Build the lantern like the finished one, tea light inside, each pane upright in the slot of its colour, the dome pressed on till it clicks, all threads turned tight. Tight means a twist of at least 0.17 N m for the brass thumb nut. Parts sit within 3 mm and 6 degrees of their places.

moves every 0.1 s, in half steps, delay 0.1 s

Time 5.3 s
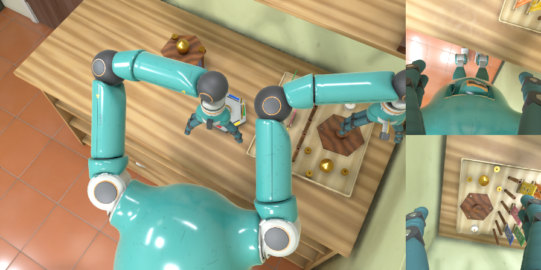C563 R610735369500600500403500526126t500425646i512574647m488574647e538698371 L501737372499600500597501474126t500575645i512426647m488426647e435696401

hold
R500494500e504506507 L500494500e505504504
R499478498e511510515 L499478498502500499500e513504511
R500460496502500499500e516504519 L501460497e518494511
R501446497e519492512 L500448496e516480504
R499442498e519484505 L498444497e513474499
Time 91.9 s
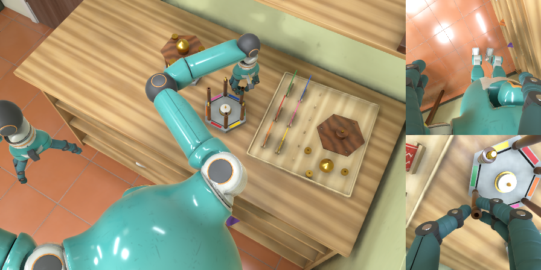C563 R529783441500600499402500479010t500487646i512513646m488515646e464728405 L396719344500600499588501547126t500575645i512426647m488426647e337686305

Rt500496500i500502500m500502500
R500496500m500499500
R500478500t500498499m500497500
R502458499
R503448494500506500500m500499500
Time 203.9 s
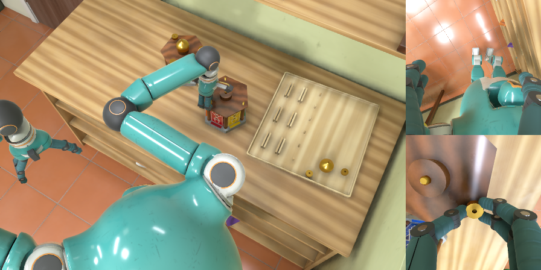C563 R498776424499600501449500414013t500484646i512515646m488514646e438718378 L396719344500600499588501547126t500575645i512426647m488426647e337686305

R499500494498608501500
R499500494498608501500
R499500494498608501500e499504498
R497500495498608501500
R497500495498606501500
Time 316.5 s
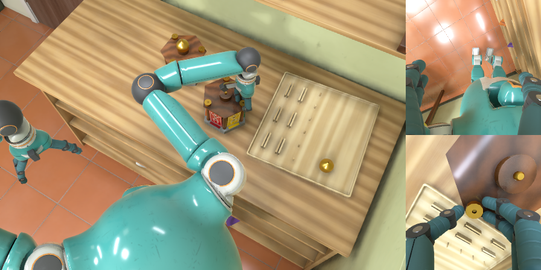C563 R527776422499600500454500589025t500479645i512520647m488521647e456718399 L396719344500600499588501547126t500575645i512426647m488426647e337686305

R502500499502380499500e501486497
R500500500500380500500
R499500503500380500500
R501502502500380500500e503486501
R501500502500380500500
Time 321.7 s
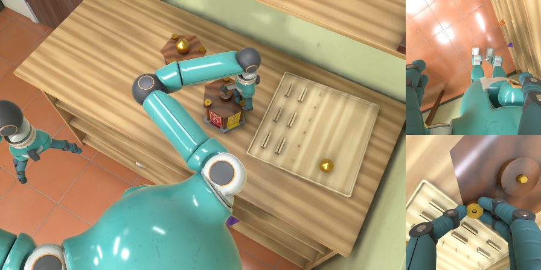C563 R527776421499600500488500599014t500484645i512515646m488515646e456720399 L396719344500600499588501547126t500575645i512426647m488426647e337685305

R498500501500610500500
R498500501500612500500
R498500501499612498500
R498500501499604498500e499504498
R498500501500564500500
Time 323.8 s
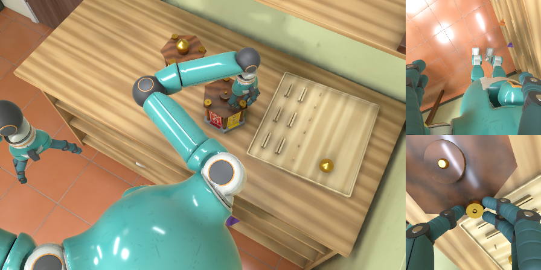C563 R527776422499600500568501574024t500479645i512521647m488520647e456722399 L396719344500600499588501547126t500575645i512426647m488426647e337685305

R502498499500382500500e500488500
R502500499500380500500
R502500499500380500500
R500500500500380500500e502486499
R501500502500380500500
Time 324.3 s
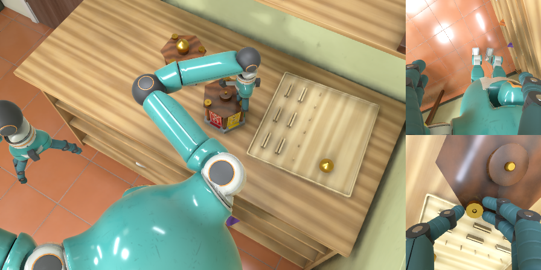C563 R527776421499600499474500597024t500479645i512521647m488520647e456719399 L396719344500600499588501547126t500575645i512426647m488426647e337686305

R501500502503382501500
R503500501501382502500
R501500502500380500500e502484499
R501500502500380500500
R500500500502380499500
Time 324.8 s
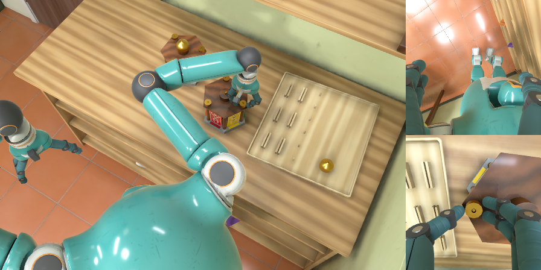C563 R527776422499600500400499508024t500479645i512521647m488520647e457716398 L396719344500600499588501547126t500575645i512426647m488426647e337685305

R500500500502380499500
R499500503500380500500e501482497
R499500503500380500500
R498500501500380500500
R500500500500380500500
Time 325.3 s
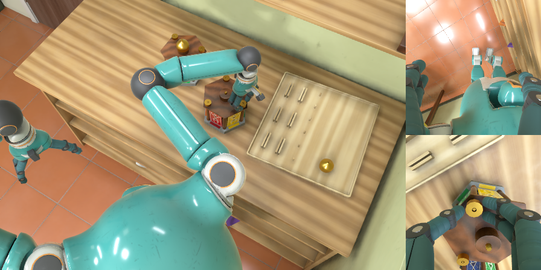C563 R527776422499600500440499420024t500479645i512521647m488520647e457712398 L396719344500600499588501547126t500575645i512426647m488426647e337685305

R498500501500380500500e501480497
R498500501500380500500
R500500500501380502500
R500498500501382502500
R497500499502382499500e501480495
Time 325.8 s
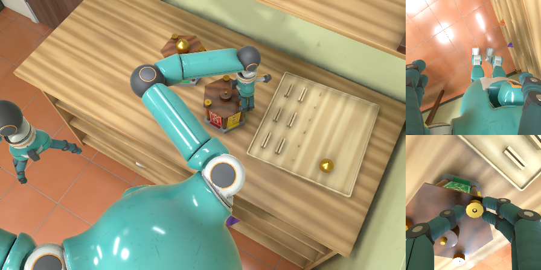C563 R527776422499600499545500411024t500479645i512521647m488520647e458707398 L396719344500600499588501547126t500575645i512426647m488426647e337685305

R497500499502380499500
R499500498500380500500
R501502497500380500500e508478498
R500502500501406502500
R500500500500454500500
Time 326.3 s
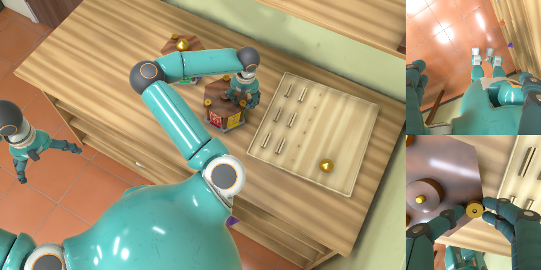C563 R527776422499600500600501494024t500479645i512521647m488520647e459702396 L396719344500600499588501547126t500575645i512426647m488426647e337685305

hold
hold
Rt500503500i500495500m500496500
Rt500504500i500494500m500495500
Rt500504500m500495500
Rt500499500i500499500m500499500
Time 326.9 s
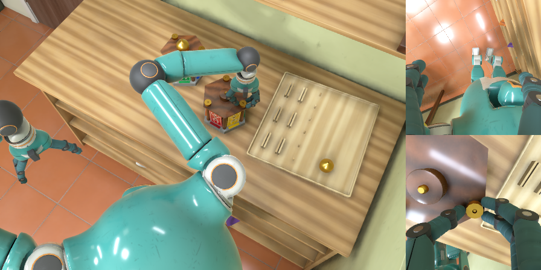C563 R527776422500600500600500499019t500481645i512517647m488518647e458702396 L396719344500600499588501547126t500575645i512426647m488426647e337685305

Rt500503499i500497499m500497499
Rt500508497i500494497m500494497
R500500500500508500500t500511496i500492497m500492497
R500500500500546500500
R500500500500586500500m500491498
R500500500500606500500m500491497
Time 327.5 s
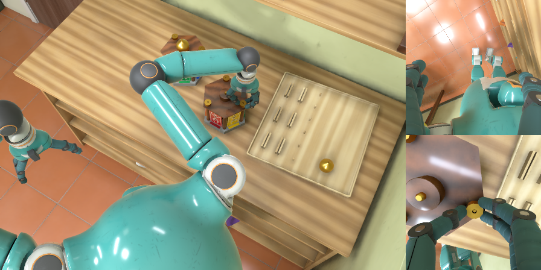C563 R527776422500600500594500467015t500483645i512515646m488516646e458704397 L396719344500600499588501547126t500575645i512426647m488426647e337685305

R500500500500610500500
R500500500500610500500e497514502
R500500500500612500500
R500500500500612500500
R500500500500610500500
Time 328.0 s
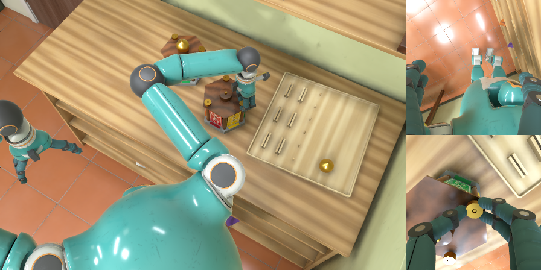C563 R527776422500600500520500402015t500483645i512515646m488516646e457709397 L396719344500600499588501547126t500575645i512426647m488426647e337686305

R500500500500612500500
R500500500498612501500
R500500500498610501500e502512503
R500500500500610500500
R500500500500612500500
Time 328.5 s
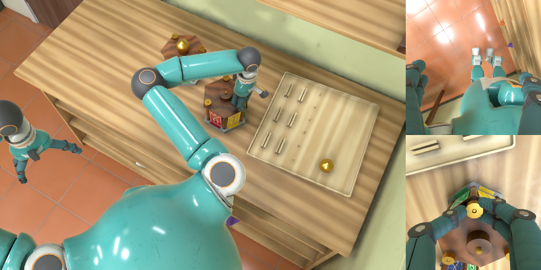C563 R527776422499600500419499441015t500483645i512515646m488515646e457713398 L396719344500600499588501547126t500575645i512426647m488426647e337685305

R499500498500612500500
R499500498499610498500e500508500
R499500498497610499500
R499500498500612500500
R499500498500612500500
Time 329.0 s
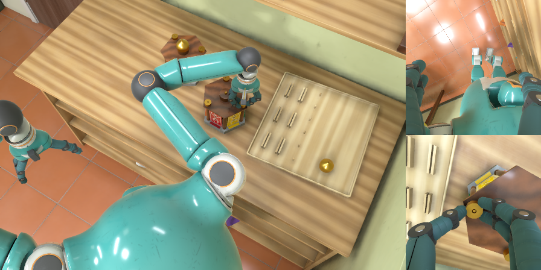C563 R527776422500600500405500530015t500483645i512514646m488515646e456717398 L396719344500600499588501547126t500575645i512426647m488426647e337685305

R499500498500612500500
R497500499500610500500e500506500
R497500499500612500500
R497500499500612500500
R498500501500612500500
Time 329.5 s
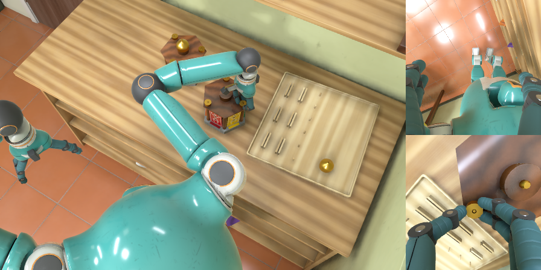C563 R527776421500600500477500597015t500483645i512514646m488515646e456720398 L396719344500600499588501547126t500575645i512426647m488426647e337686305

R498500501500612500500
R498500501500610500500e500504500
R498500501498612501500
R498500501498612501500
R498500501500604500500
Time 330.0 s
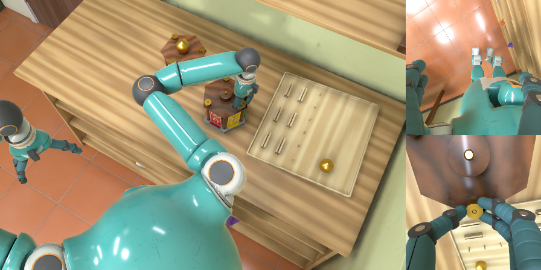C563 R527776422499600499579501561014t500483645i512514646m488515646e456722399 L396719344500600499588501547126t500575645i512426647m488426647e337686305

R498500501500564500500
R500500500500524500500
hold
hold
Rt500507498i500496499m500494499
Rt500502499i500499499m500498499
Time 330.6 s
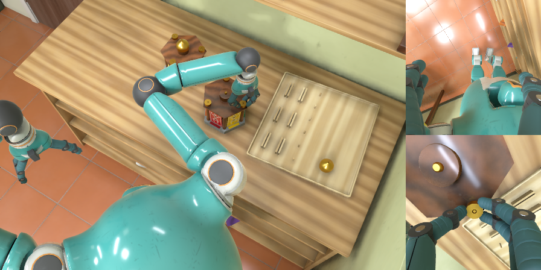C563 R527776422499600500589501545018t500481645i512516646m488518646e456723399 L396719344500600499588501547126t500575645i512426647m488426647e337686305

Rt500499500i500501500m500501500
Rt500498500i500502500m500502500
Rt500497500i500503500m500503500
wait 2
Ri500503500m500502500
Rt500499500
Ri500503500
R500500500500492500500
R500500500500452500500e499490498
R499498498500410500500
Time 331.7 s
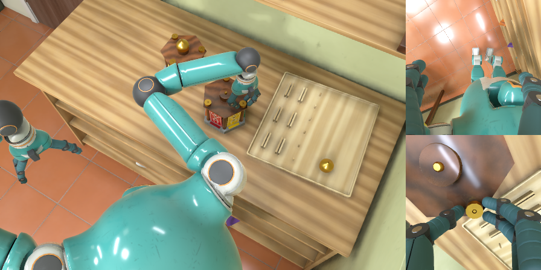C563 R527776422499600500582501558025t500479645i512521646m488521647e456722399 L396719344500600499588501547126t500575645i512426647m488426647e337685305

R499498498500390500500
R502500499500386500500
R502500499501384502500e503486501
R502500499501384502500
R502500499500384500500
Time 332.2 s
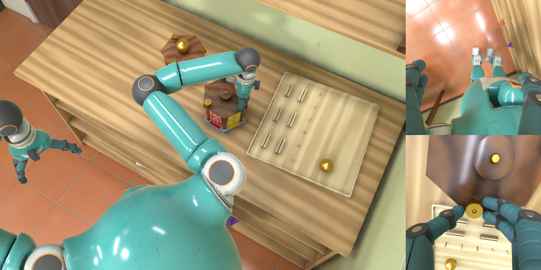C563 R527776421499600500501500600025t500478645i512521646m488521647e456719398 L396719344500600499588501547126t500575645i512426647m488426647e337685305

R503500501502384499500e500488500
R501500502502384499500
R501500502500384500500
R501500502500384500500e503486501
R501500502500386500500
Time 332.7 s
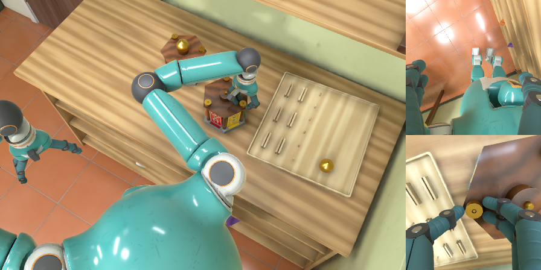C563 R527776422499600500412500548025t500478645i512521646m488521647e456717399 L396719344500600499588501547126t500575645i512426647m488426647e337686305

R500498500500386500500
R498500501500384500500
R499500503500384500500e501482497
R499500503500386500500
R498500501501386502500
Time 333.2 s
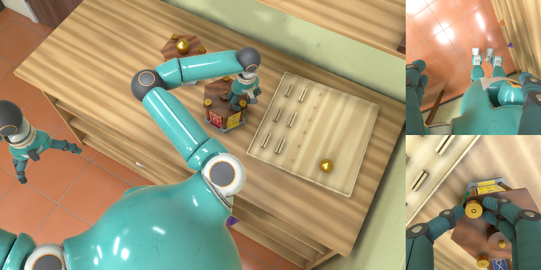C563 R527776422499600500416499446025t500478645i512521646m488521647e457713398 L396719344500600499588501547126t500575645i512426647m488426647e337685305

R500500500500386500500
R500500500502386499500e500482496
R498500501500384500500
R498500501500384500500
R497500499500384500500
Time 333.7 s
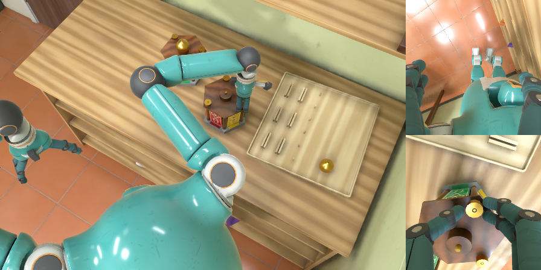C563 R527776422500600499507499400025t500478645i512521646m488521647e457709397 L396719344500600499588501547126t500575645i512426647m488426647e337685305

R499500498501384502500e502476496
R500500500501384502500
R500500500500384500500
R499502498502392499500
R499500498500432500500
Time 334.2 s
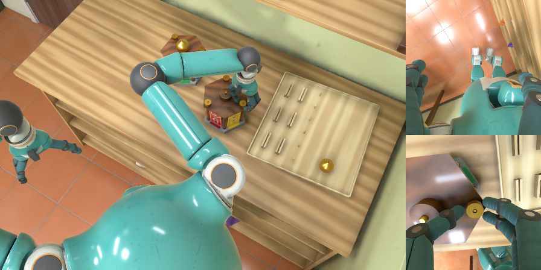C563 R527776422500600500591500459025t500478645i512521646m488521647e458704397 L396719344500600499588501547126t500575645i512426647m488426647e337685305

hold
R500500500500496500500
hold
hold
Rt500503500i500497500m500496500
Ri500496500m500495500
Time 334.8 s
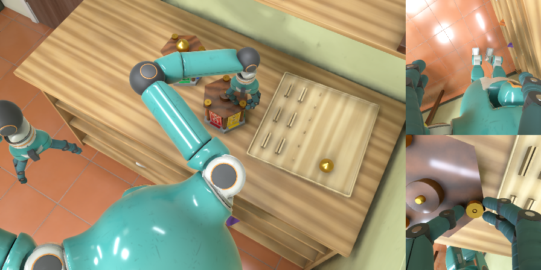C563 R527776422499600500598501478024t500479645i512521646m488520646e458704397 L396719344500600499588501547126t500575645i512426647m488426647e337685305

Rt500504500
Rt500504500i500496500m500496500
Rt500499500i500501500m500499499
Rt500505498i500496499m500494498
Rt500511495i500492497m500490496
hold
R500500500500508500500t500512495i500492497m500490496
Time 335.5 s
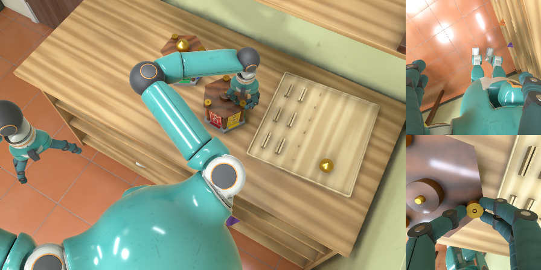C563 R527777422499600500597500477015t500483644i512516646m488516646e458704397 L396719344500600499588501547126t500575645i512426647m488426647e337685305

R501500502500542500500i500492497m500489496
R501500502500580500500i500491497e499510503
R501498502500598500500t500512496m500490497
R501500502500604500500t500513495i500491497m500489497
R501500502500604500500
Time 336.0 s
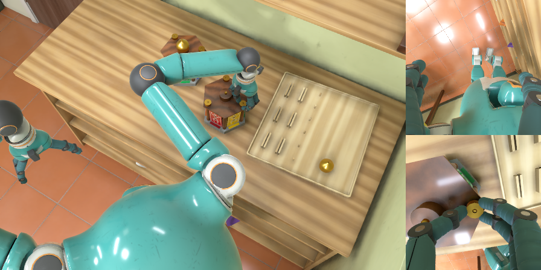C563 R527777422499600500553500415014t500484644i512515645m488515646e457707397 L396719344500600499588501547126t500575645i512426647m488426647e337685305

R501500502500602500500t500512495i500492497m500490496
R502500499500602500500m500490496
R502500499500602500500e498510501
R502500499498604501500
R502500499498604501500
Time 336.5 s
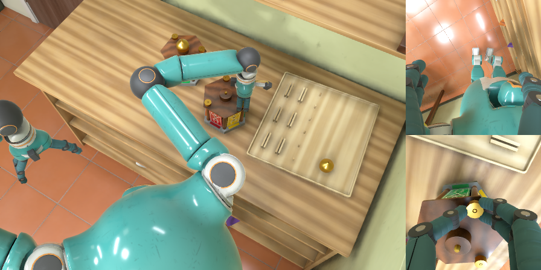C563 R527777422499600500470500405014t500484644i512515646m488515646e457711398 L396719344500600499588501547126t500575645i512426647m488426647e337685305

R502500499500602500500
R499500498500600500500
R499500498500590500500
R499500498498576501500
R499500498498560501500t500514494i500490496m500489496e500500500
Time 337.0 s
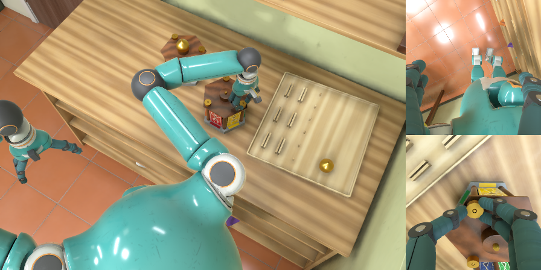C563 R527777422499600500408499461014t500484644i512515645m488514646e457715398 L396719344500600499588501547126t500575645i512426647m488426647e337685305

R499500498500546500500t500513495i500491497m500490497
R499500498500536500500t500515493i500489496m500489495
R499500498500528500500t500517493i500488496m500487495
R499502498500526500500t500518492i500487495m500486494
R499502498500526500500
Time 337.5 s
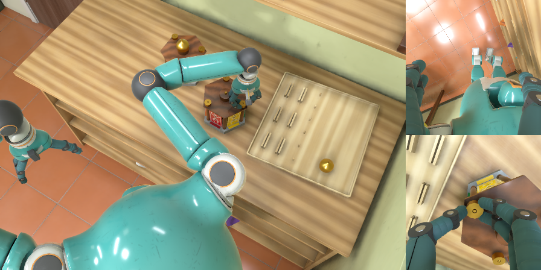C563 R527777422499600500400499494013t500484644i512514645m488514646e457715398 L396719344500600499588501547126t500575645i512426647m488426647e337685305

R499502498498526501500i500488495
R499502498498526501500
R497502499500526500500
R497502499500526500500
R499502498500524500500
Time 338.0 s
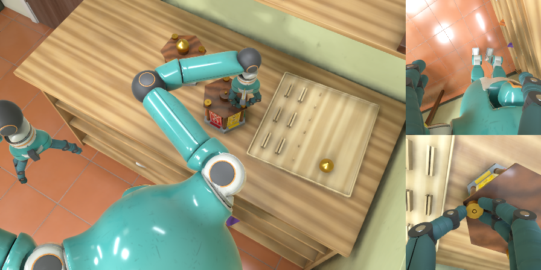C563 R527777422499600500402499519013t500484644i512514645m488514646e457716398 L396719344500600499588501547126t500575645i512426647m488426647e337685305

R500502500500524500500
R497500499500526500500
R497500499498526501500
R500502500498526501500
R500502500500526500500
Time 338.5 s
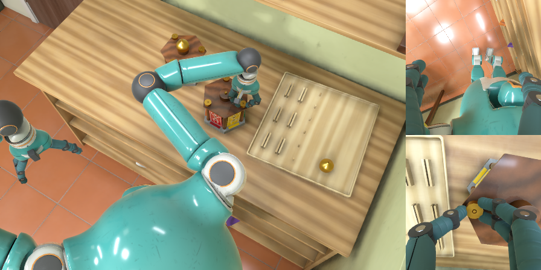C563 R527777422499600499409499542013t500484644i512514645m488514646e457717399 L396719344500600499588501547126t500575645i512426647m488426647e337685305

R497500499500526500500
R497500499500526500500
R500502500500526500500
R500500500500526500500
R498500501500526500500
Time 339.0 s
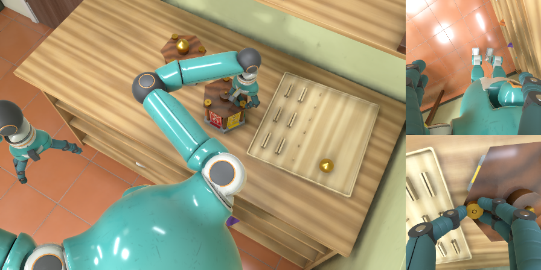C563 R527777421499600500422500562013t500484644i512514645m488514646e456718399 L396719344500600499588501547126t500575645i512426647m488426647e337685305

R498502501500526500500
R498500501500526500500
R498500501500526500500
R500502500500526500500
R500500500500526500500e500494500
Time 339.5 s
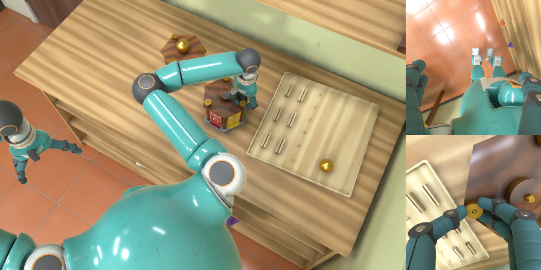C563 R527777421499600500439500579013t500484644i512514645m488514646e456719399 L396719344500600499588501547126t500575645i512426647m488426647e337685305

R498500501500526500500
R498500501500524500500
R500500500500520500500
R500500500500514500500
R500500500500510500500
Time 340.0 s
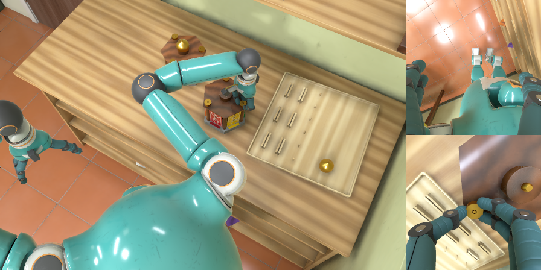C563 R527777421499600500455500590013t500484644i512513645m488514646e456719398 L396719344500600499588501547126t500575645i512426647m488426647e337685305

R500500500500508500500
R500500500500510500500t500519491i500490496
R500500500500510500500
R500500500500510500500
R500500500500508500500
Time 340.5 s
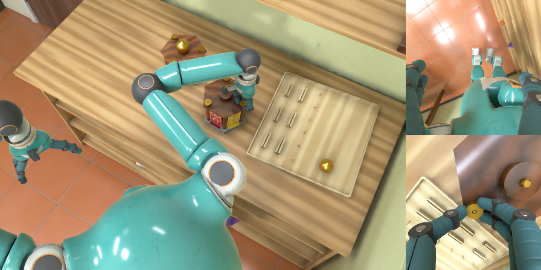C563 R527777421499600500463500593013t500484644i512513645m488515646e456719398 L396719344500600499588501547126t500575645i512426647m488426647e337685305

R500500500500510500500
R500500500500510500500
R501500502500510500500
R501500502500510500500
R501500502500510500500
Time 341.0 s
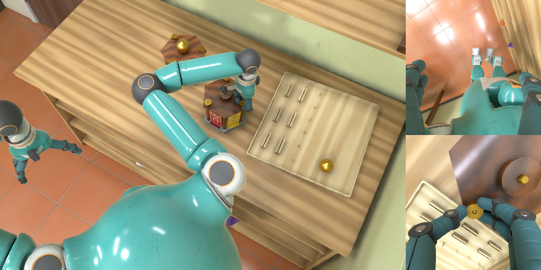C563 R527777421499600500471500596013t500484644i512513645m488515646e456719398 L396719344500600499588501547126t500575645i512426647m488426647e337685305

R500500500500510500500
R500500500500510500500
R501500502500510500500
R501500502500510500500
R501500502500510500500
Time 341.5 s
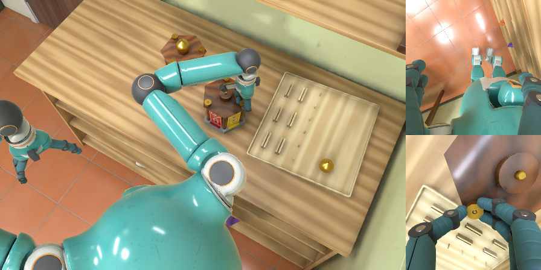C563 R527777421499600500479500598013t500484644i512513645m488515646e456719398 L396719344500600499588501547126t500575645i512426647m488426647e337685305

R500500500500498500500
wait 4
Rt500513495i500493498m500490497
Rt500504498i500498499m500497499
Rt500499500i500501500m500501500
Rt500498500i500502500m500502500
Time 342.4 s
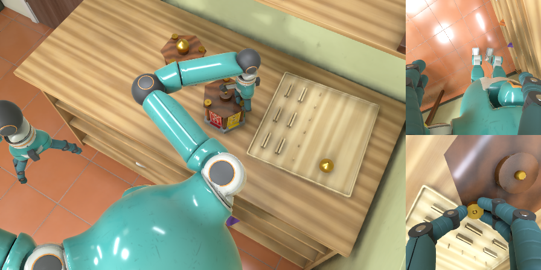C563 R527777421499600500477499597015t500483644i512514645m488516646e456719398 L396719344500600499588501547126t500575645i512426647m488426647e337685305

Rt500497500i500503500m500503500
Rt500496500i500505500m500505500
Rt500485501i500516501m500515500
Rt500482501i500522501m500518500
Ri500517501
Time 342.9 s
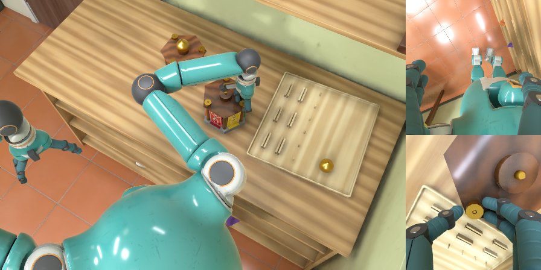C563 R527777421499600500477500597047t500467645i512532646m488532646e456719398 L396719344500600499588501547126t500575645i512426647m488426647e337685305

Rt500492500
hold
hold
R500496500t500499500
R500478500
R502460499
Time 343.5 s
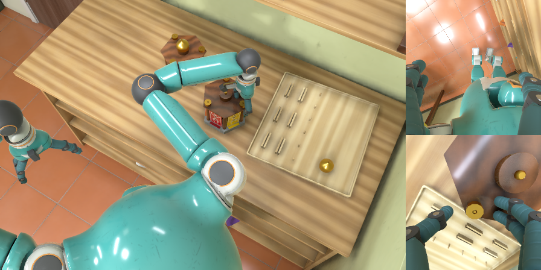C563 R527775421499600500477500597057t500462645i512537647m488537646e456718398 L396719344500600499588501547126t500575645i512426647m488426647e337685305

R512456493
R527466482
R553486467
R577506453
R593524441e578496547
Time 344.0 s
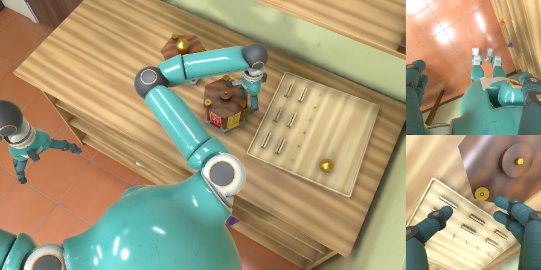C563 R535768416499600500477499597058t500462645i512537647m488537646e464714404 L396719344500600499588501547126t500575645i512426647m488426647e337685305

R599536436e591504549
R601542435499500498500e601512546
R601544432
R602542434
R602542434
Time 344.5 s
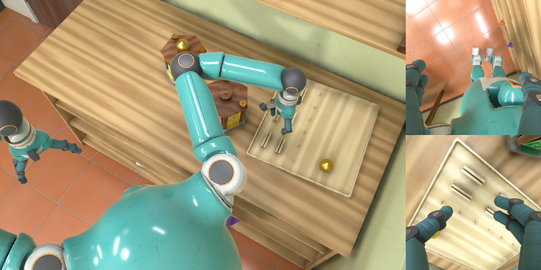C563 R565780397499600500477500597058t500462645i512537647m488537646e493716416 L396719344500600499588500547126t500575645i512426647m488426647e337685305

R601542435
R599542436
R601542435
R596540438
R575530450
